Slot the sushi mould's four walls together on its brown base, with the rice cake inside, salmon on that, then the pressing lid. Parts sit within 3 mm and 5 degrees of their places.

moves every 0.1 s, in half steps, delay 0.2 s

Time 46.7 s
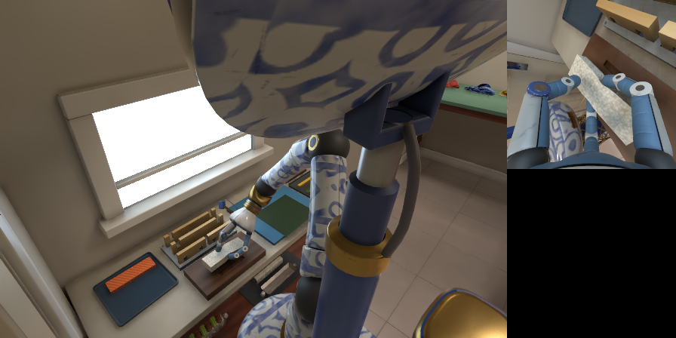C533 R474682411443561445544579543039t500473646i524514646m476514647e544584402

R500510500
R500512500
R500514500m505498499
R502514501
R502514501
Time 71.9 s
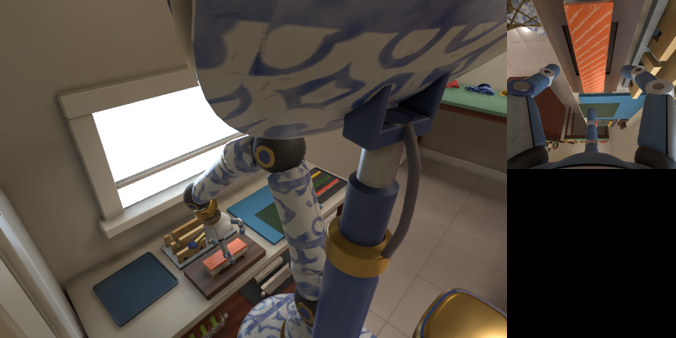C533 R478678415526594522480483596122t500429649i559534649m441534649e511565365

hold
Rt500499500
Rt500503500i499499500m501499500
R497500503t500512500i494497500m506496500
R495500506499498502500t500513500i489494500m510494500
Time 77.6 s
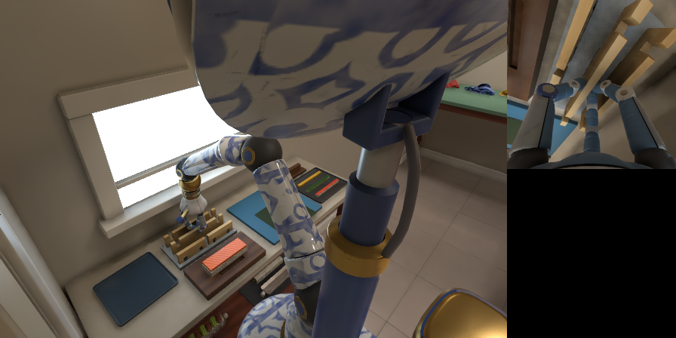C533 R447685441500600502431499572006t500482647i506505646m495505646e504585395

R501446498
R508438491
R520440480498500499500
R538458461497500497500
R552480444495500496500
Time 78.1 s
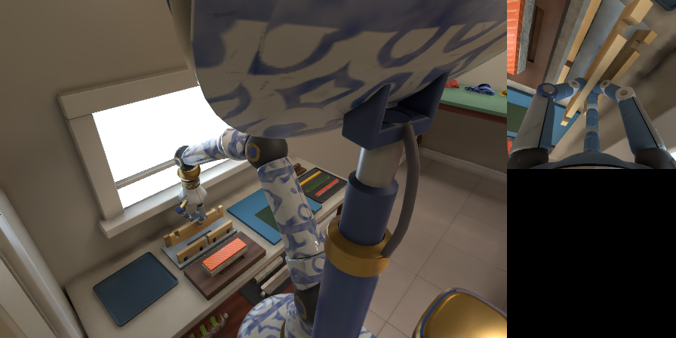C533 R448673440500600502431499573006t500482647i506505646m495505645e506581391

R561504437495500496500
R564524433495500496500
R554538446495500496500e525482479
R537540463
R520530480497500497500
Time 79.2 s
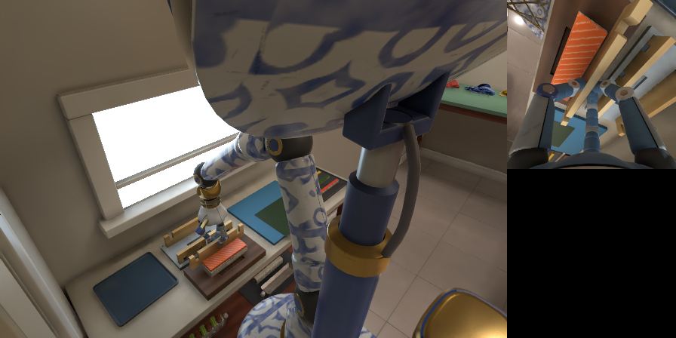C533 R467678420504600497431505572006t500482647i506505646m495505645e517569379

hold
R501502498502500501500
R504504498504500501500
R504506498506502502500
R504506495
R503506497
R503508500
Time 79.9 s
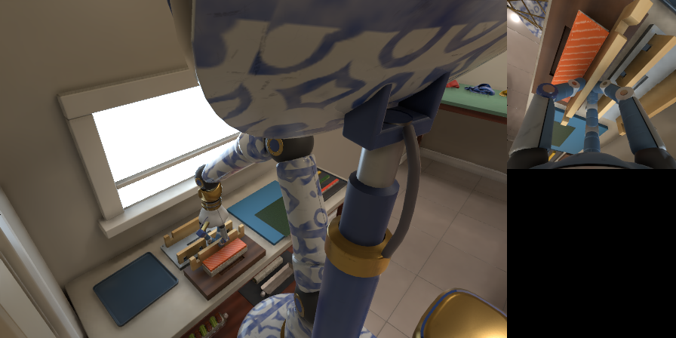C533 R468680420502600500432502573006t500482647i506505646m495505645e517569378

R500510500
R500510500
R500510500
R500508500
R500504500
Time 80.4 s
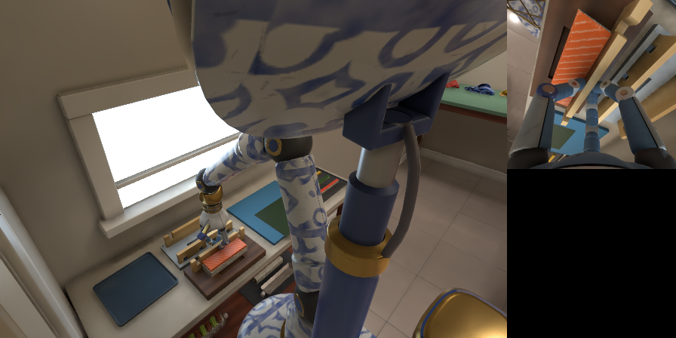C533 R468682419502600500432502573006t500482647i506505646m495505645e517569379

hold
hold
R500500500
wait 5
Rt500507497i492495495m507495495
R500498500t500500499i499500500m501500500
Rt500499500i501500500m499500500
Rt500499500i501501500m499501500
Rt500499500i502501500m498501500
Rt500498499i502501499m498501499
Rt500492499i511505500m489505500
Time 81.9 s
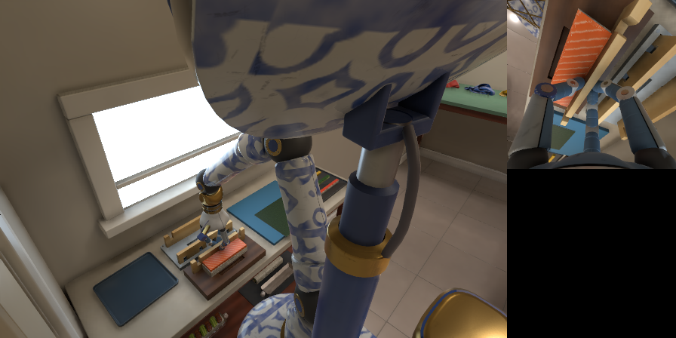C533 R468683419502600500432502573011t500479647i508506646m493506646e516569379

Rt500493500m488505501
Rt500497500
Rt500502501i505503501
Rt500504500
hold
Rt500502500
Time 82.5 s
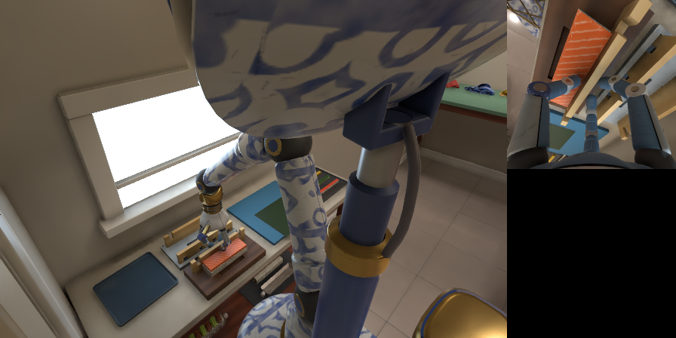C533 R468683419502600500432502573030t500473646i518511646m481511647e516569379

Rm499500500
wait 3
R500494500
R499484502502500501500t500498500i502501500m498501500
R497470503
R494460508502500501500
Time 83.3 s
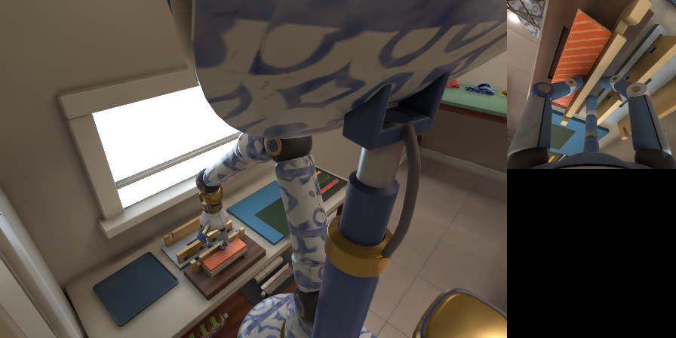C533 R468682419502600500432502573030t500477647i520512647m480511647e516569379

R480470520503500503500
R466488534506500505500
R453508549511500509500
R441518560512500513500
R436520567516498516500
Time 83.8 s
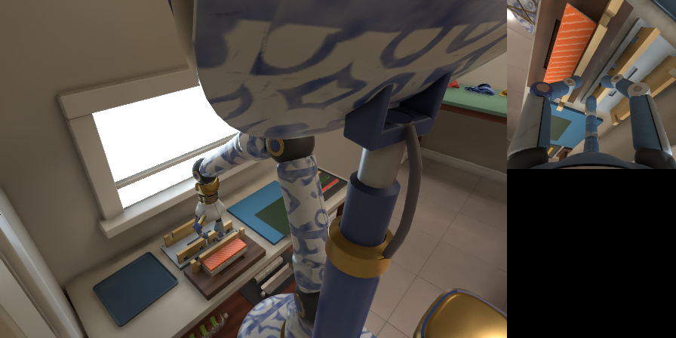C533 R464675424500600503432497573034t500475647i521513647m478512647e517569378

R436520567517498517500
R443514559516500516500
R450508550514500514500
R463504537512500513500
R477502525509500511500
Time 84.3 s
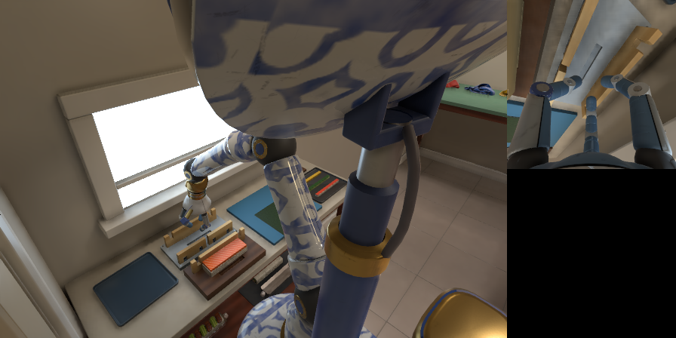C533 R447680442487598516433480571034t500475647i521513647m478512647e509576388

R486500514
R493500505503500503500
R499500502
hold
hold
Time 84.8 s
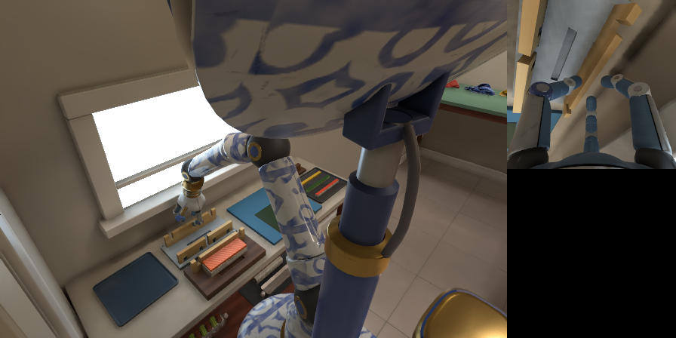C533 R440680448480595523434470569034t500475647i521513647m478512647e507579390

hold
R499504502500498500500
R496508502499498502500
R495518503
R496524505
R496520505
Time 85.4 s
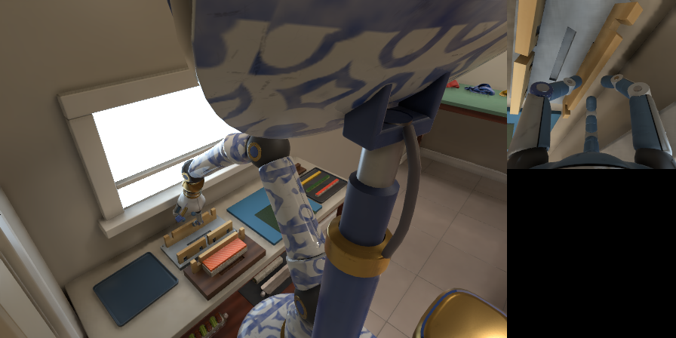C533 R440681448480595522434470569034t500475647i521513647m478512647e507579390

R497512503
hold
hold
R500500500t500503500i497498500m503499500
Rt500505500i495497500m505498500
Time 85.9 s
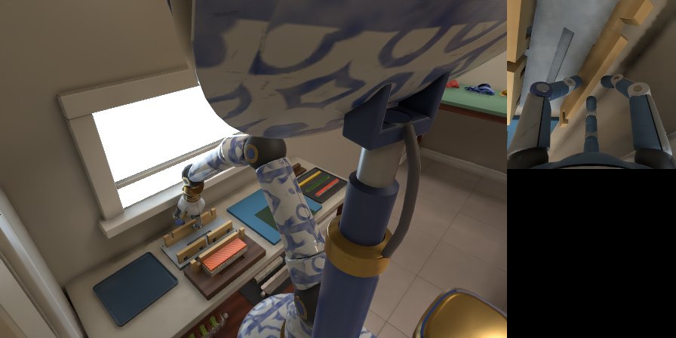C533 R439686449479595522434470569034t500475647i521513647m478512647e505582392

Rt500505500
Rt500506500i495497500m505497500
Rt500505500i495497500m505497500
Rt500506500i495497500m505497500
Rt500500499i495497499m505497499
Ri494496499m505496499
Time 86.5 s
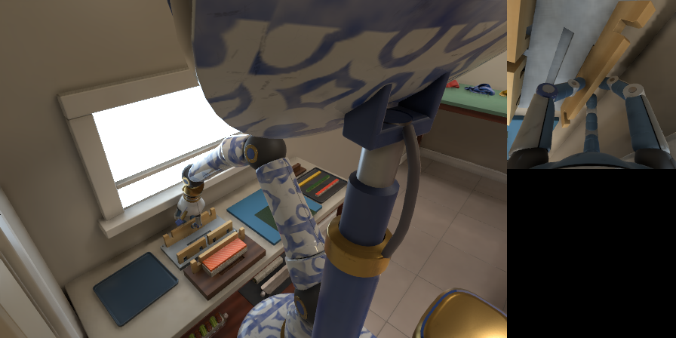C533 R439686449479595522434470569021t500481647i516509647m484510647e505582392

Ri494496499m505496499
Rm505497500
Rt500501500i495496500m505497500
Ri495496500m505497500
Ri495496499m505496499
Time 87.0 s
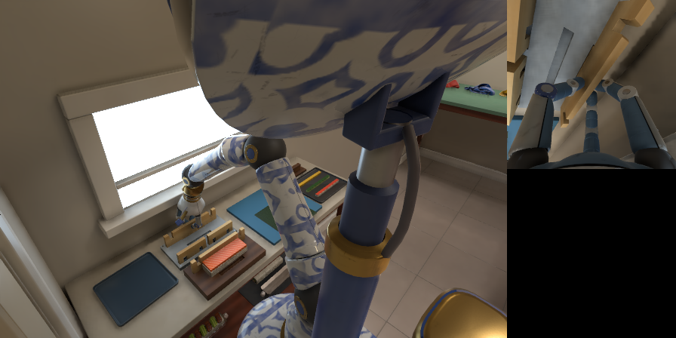C533 R439686449479595522434470569013t500479647i509506647m490507647e505582392

Rt500505498i495496497m505496497
Rt500510495i490493492m510493492
Rt500515493i484490488m516490488
Rt500515493i484490488
hold
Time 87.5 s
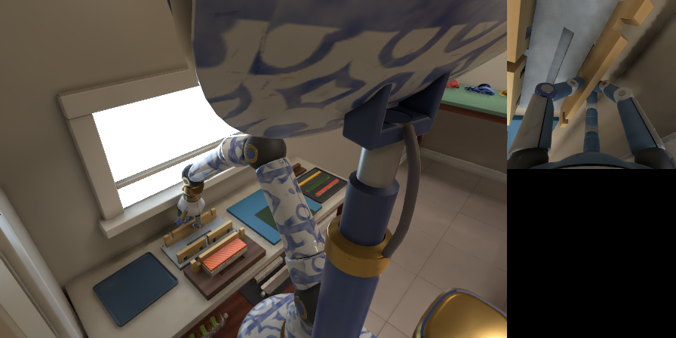C533 R439686449479595522434470569008t500479647i506504647m494504647e505582392

Ri485491489
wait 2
R500494500
R500486500
R500470500
R504454498
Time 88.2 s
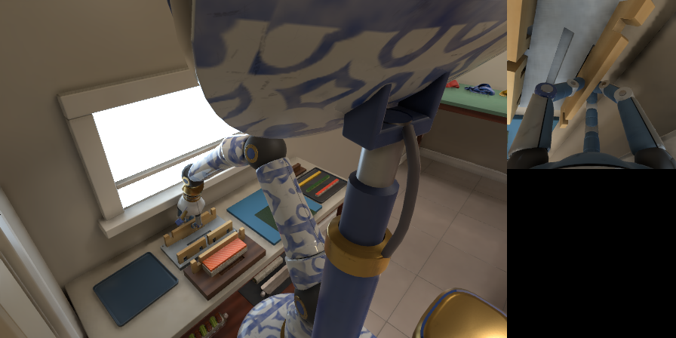C533 R439685449479595522434470569006t500480646i505504646m494504646e505582392

R514438486498500499500
R527432471495500496500
R544442454495500493500
R558460437494500492500
R568478429491500492500
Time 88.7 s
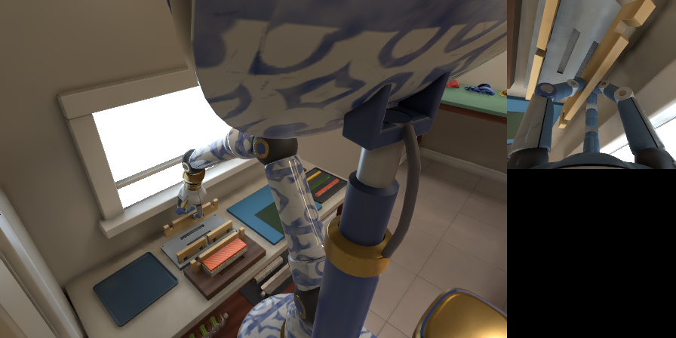C533 R445669443482596520433473569006t500480646i505504646m494503646e513573383

R572492427491500492500
R572500427491500492500
R570502426492500491500
R572502427491500489500
R569502427489500491500
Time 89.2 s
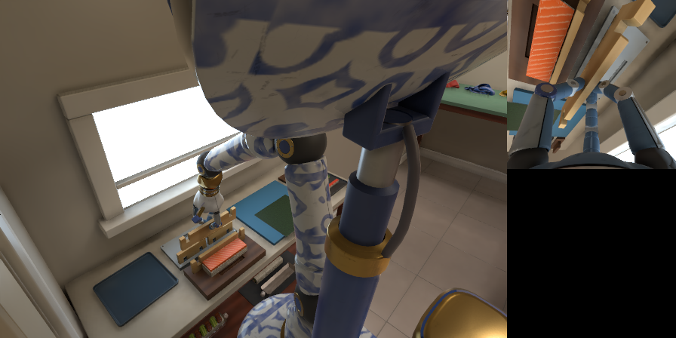C533 R462666425487598514432481571006t500480646i505504646m494503646e521564370

R561508437491500492500
R551518449492500494500
R533532467494500495500
R517542483
R505542494
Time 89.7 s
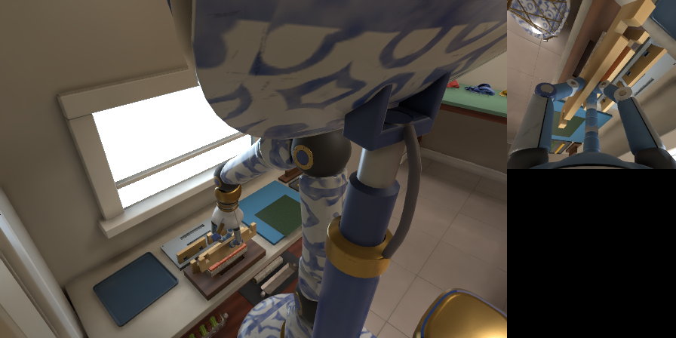C533 R478669408493599508431489572006t500480646i505503646m494503646e527560354

R501536498
R500524500
R500512500
hold
hold
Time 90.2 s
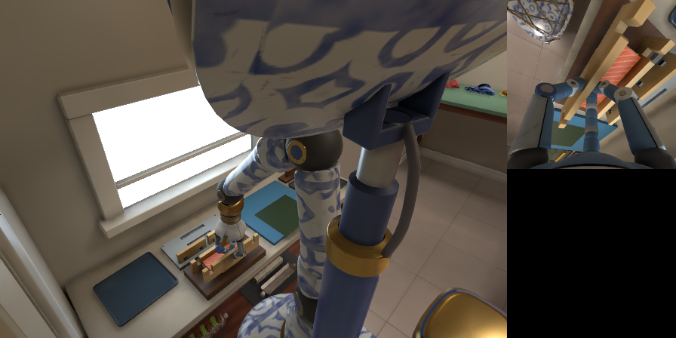C533 R480679407494600507431491572006t500480646i505503646m494503646e525561359

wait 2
R500502500
R499504502502500501500
R497506503503500503500
R496506505505498504500
R497506503505498504500
